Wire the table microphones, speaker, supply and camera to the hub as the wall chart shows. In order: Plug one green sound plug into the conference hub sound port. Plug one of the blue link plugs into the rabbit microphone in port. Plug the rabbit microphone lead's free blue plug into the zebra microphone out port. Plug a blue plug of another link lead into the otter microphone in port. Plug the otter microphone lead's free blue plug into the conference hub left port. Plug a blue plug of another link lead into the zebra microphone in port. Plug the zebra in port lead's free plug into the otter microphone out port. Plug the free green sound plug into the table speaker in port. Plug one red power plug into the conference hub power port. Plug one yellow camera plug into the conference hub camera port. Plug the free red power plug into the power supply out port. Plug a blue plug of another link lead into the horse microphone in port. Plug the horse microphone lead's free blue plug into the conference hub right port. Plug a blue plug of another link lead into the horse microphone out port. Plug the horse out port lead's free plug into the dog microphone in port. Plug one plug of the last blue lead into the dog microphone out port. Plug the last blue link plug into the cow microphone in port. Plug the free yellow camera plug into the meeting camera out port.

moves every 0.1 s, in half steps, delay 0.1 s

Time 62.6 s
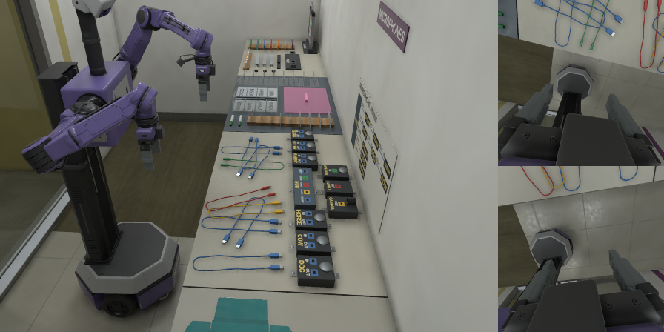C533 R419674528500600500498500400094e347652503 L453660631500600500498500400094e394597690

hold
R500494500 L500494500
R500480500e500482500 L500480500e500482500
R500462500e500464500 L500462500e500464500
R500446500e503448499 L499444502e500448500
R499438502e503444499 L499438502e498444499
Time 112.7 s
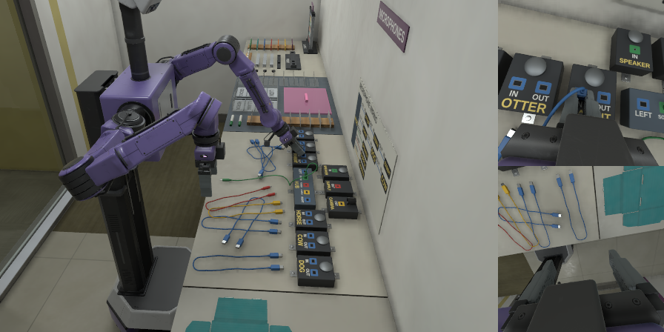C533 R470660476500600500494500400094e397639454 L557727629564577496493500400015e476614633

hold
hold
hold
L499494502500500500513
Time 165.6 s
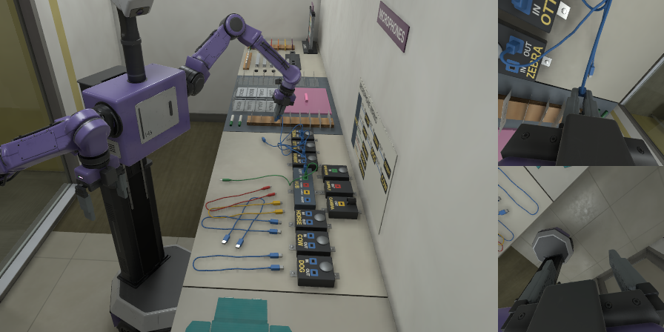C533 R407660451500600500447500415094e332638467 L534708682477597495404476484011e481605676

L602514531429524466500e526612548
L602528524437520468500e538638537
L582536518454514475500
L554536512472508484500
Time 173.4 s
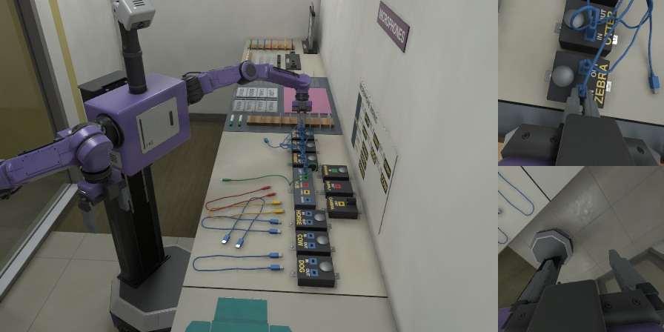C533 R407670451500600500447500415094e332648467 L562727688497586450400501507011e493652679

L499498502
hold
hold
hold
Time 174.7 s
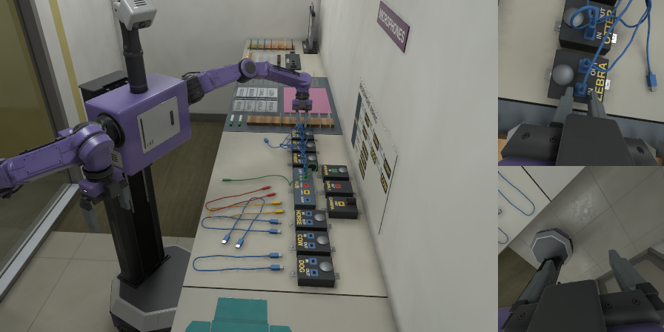C533 R407670452500600500447500415094e332648467 L562724689496587451400500507028e493650679

L482432524e469460530
L477438516506500502500e467448524
L470452506511500502500
L467464500515498503500
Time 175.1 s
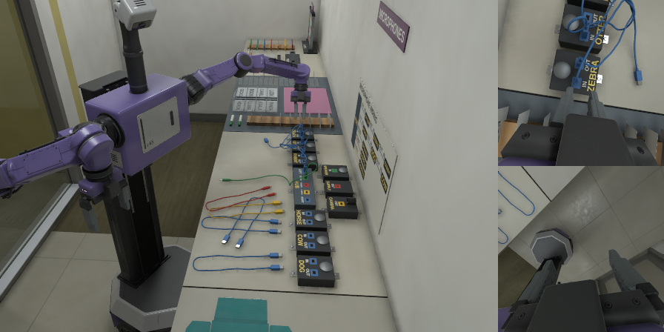C533 R407670452500600500447500415094e332649467 L559715692496589454400499507028e488642683

L462470499517498504500
L460472503517496504500e477414487
L460474500518496505500e484412473
L449478490534494506500e491378434
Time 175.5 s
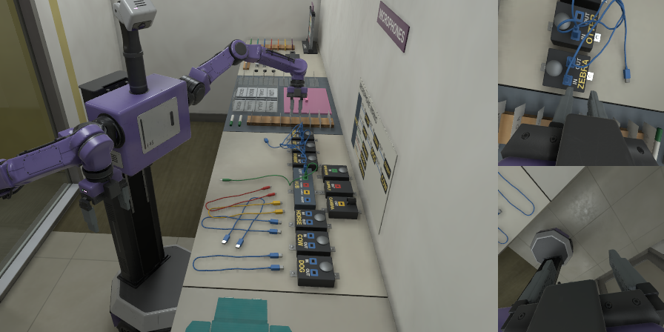C533 R407670452500600500447500415094e332649467 L553710692495593463400497505028e483628682

L432482479556492510522e501350379
L419488471574488511500e518348316
L413494465583486512500e528378279
L415500461589486510500
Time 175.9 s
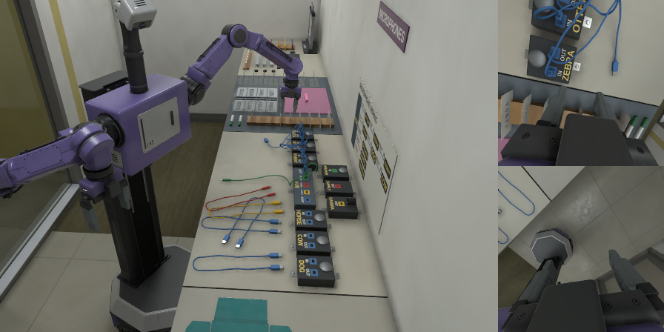C533 R407670452500600500447500415094e332649467 L541708688492600498400492497050e484604658

L420502462590486509500
L423514461589488506500
L423530461589488503500
L429556463580490502500
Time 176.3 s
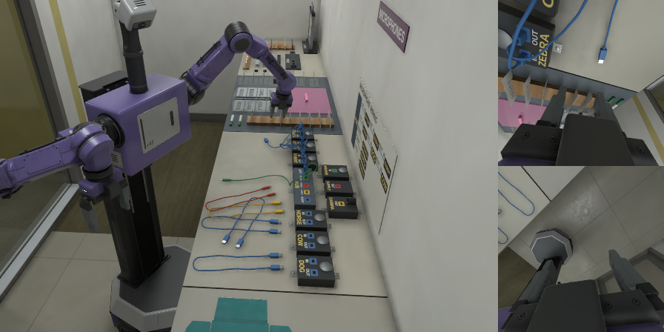C533 R407670452500600500447500415094e332649467 L528709682486587546402493484050e489604616

L438578467571492501500
L454580475552496501500
L469568485533498500500
L483542493
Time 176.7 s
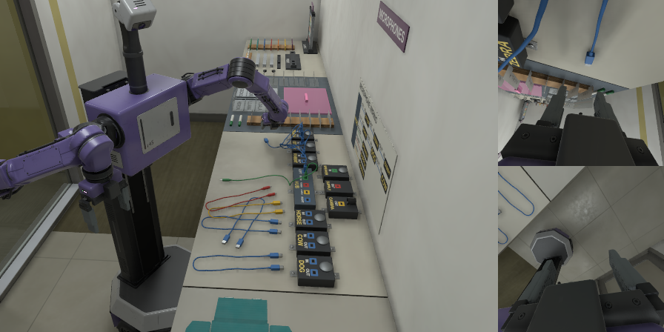C533 R407670451500600500447500415094e332649467 L519721677484567573402499479050e491626589

L492522497
hold
hold
hold
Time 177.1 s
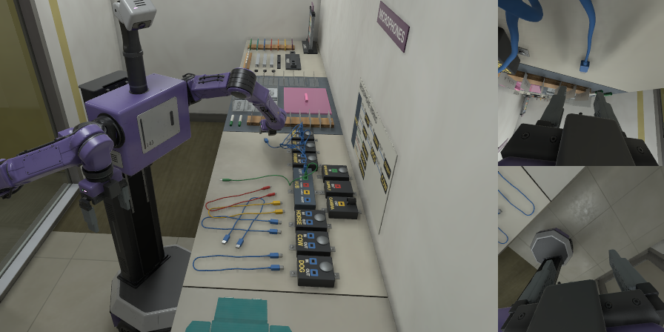C533 R407670451500600500447500415094e332649467 L518724677484565574402500479050e491630587

L503522499502496501484
L503544499504494501500
L503560499504494501500
L503560499
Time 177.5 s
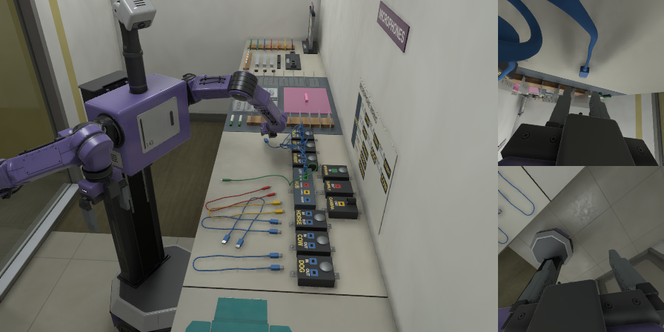C533 R407670451500600500447500415094e332649467 L519729677482564575403500476034e493635587

L501546498500498500500
L498532499
L497518501
hold
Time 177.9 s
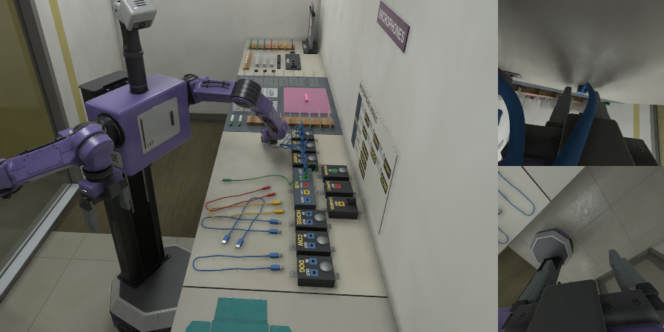C533 R407670452500600500447500415094e332649467 L519736676481563575403500475034e495640588

hold
hold
L500500500500500500466
hold
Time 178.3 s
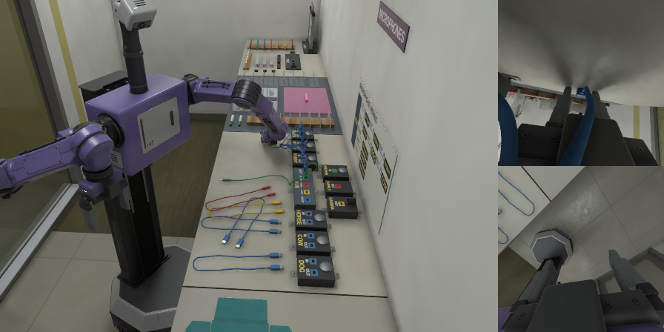C533 R407670451500600500447500415094e332649467 L519736677481564575403500476029e496640588

hold
hold
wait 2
L500486500
L501470498
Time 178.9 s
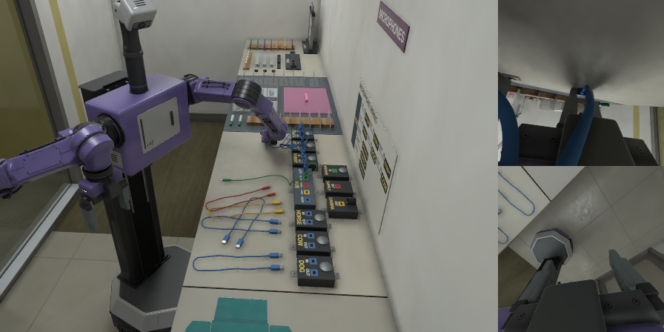C533 R407670451500600500447500415094e332649467 L519736677481564575403500476015e495640588

L503438499499500497500
L505414496497498493500
L511406490492494480500
L518416480484488466500
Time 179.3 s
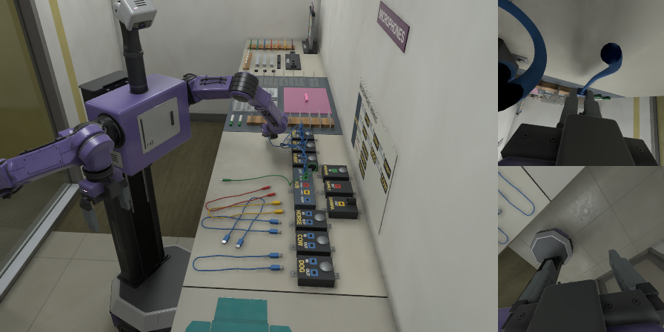C533 R407670451500600500447500415094e332649467 L520724676483566574403503475015e492630588

L529442471476480449500
L539468463468472436500
L545488457462468430500
L547496454457466427500
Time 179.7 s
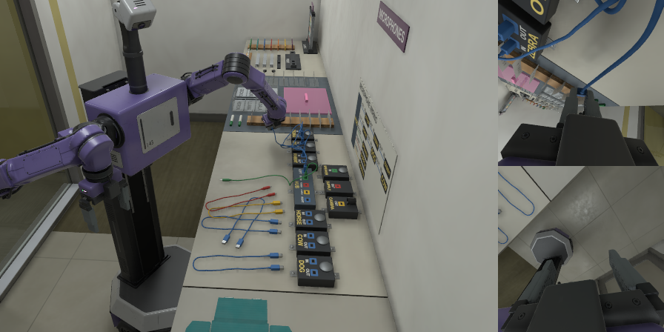C533 R407670451500600500447500415094e332649467 L525717670498580561413529460015e486614592

L548498452453464429500
L549496451450462431500
L549496451447460434500
L549494451443460437500
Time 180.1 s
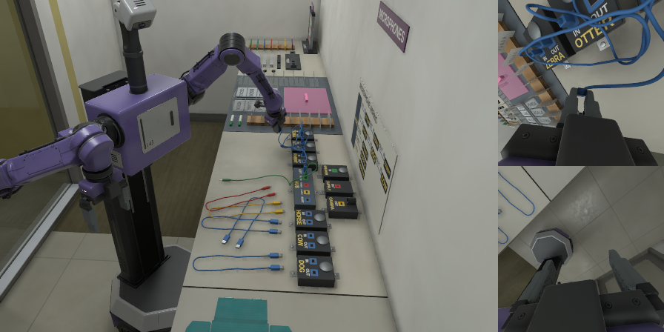C533 R407670451500600500447500415094e332649467 L533716662522589539440544433015e482601606

L547494450440460442500
L549492451438462445500
L552494450434462447500
L558498452434464452500
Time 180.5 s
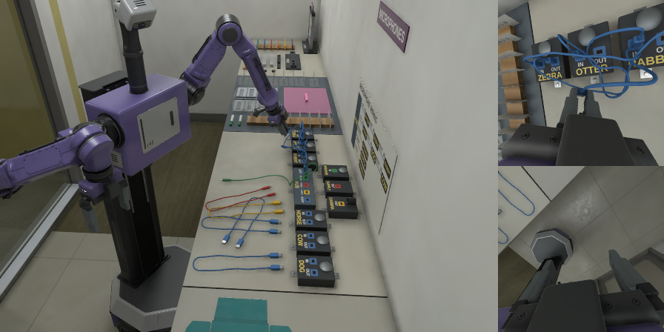C533 R407670451500600500447500415094e332649467 L541715654545588516472531409015e478593635

L571512453438468459500
L581526460447474468500
L576530471463484476500e529576602
L559528483478490486500e530558553
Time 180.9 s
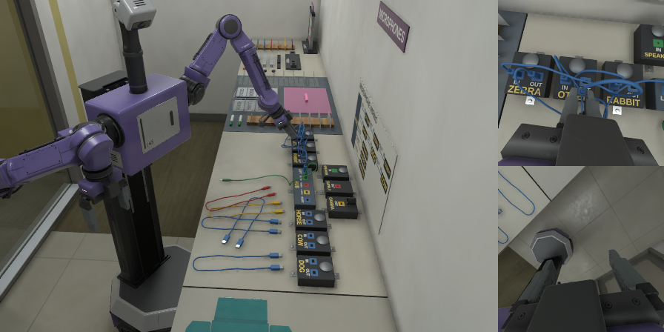C533 R407669452500600500447500415094e332649467 L553718647561579498491504400015e479603663

L533522493e523536520
L514520497e516522508
L504518498e513516506
L502516501e511514505
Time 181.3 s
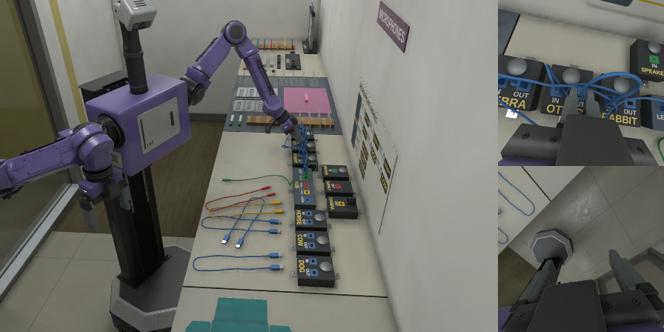C533 R407670451500600500447500415094e332649467 L558722646564577496493500400015e482608666

L502516501e508512505
L499516502e507512504
Le505508503
hold
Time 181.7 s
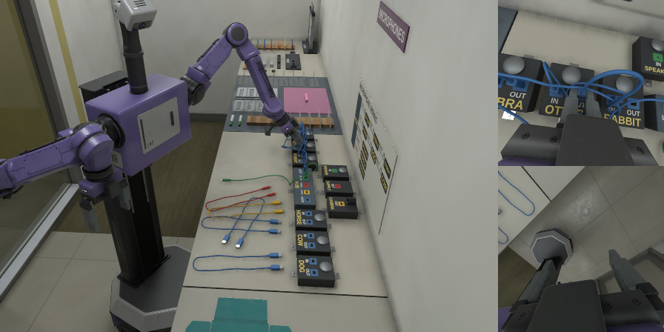C533 R407670451500600500447500415094e332649467 L558724646564577495493500400015e483610667

hold
hold
L500516500499500502500
L498530499497500501500
L497538501
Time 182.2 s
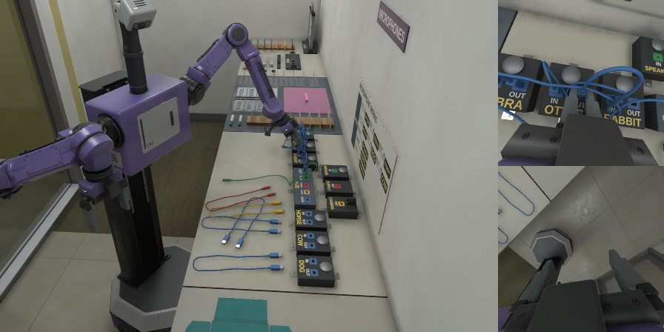C533 R407670451500600500447500415094e332649467 L558725646564577495493500400015e484611668

L496538499
L494538501
L494538501
hold
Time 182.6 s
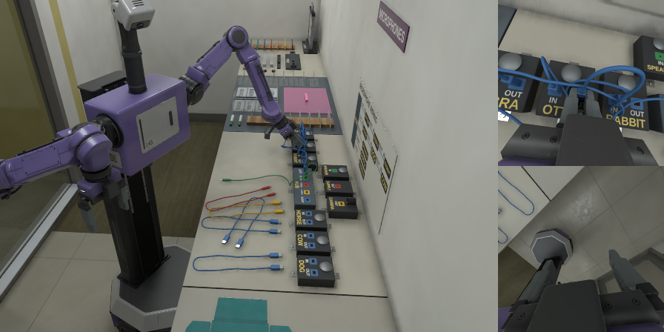C533 R406670451501600500447500415094e332649467 L558727646567574495493499400015e485615671

L494536501
L497526501
L500514500
L500504500
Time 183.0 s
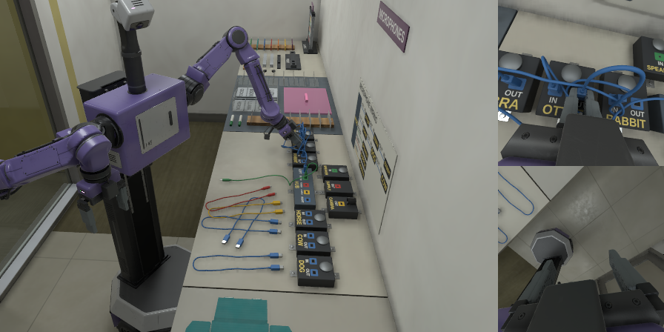C533 R406670451500600500447500415094e332649467 L558727646567574495494499400015e485614671

L503496499
hold
hold
hold
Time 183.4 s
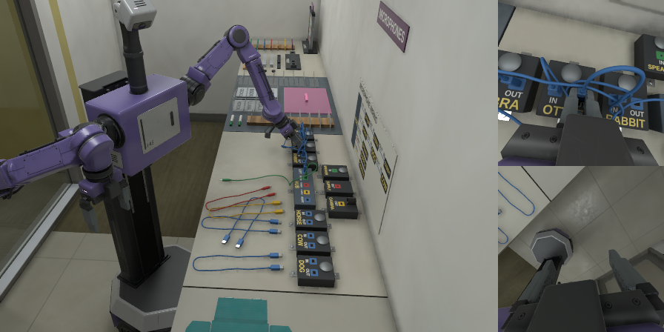C533 R407670452500600500447500415094e332649467 L558727646564577495493499400015e485612668

hold
L501496498500500500513
hold
hold
